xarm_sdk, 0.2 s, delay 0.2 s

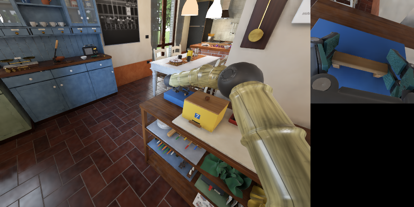R 1052 122 86, 73 -35 -59, -43 -90 0, 89. Base. Camera 134 31 542, 78 29 -55, 35 -94 0
arm.set_servo_cartesian([1052.0, 121.8, 86.4, 179.7, -53.7, -25.0])
arm.set_gripper_position(679)
base.move(0.0, 0.0, 0.0)

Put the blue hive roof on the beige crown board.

arm.set_servo_cartesian([1051.9, 122.4, 165.4, 179.6, -53.8, -24.9])
arm.set_gripper_position(561)
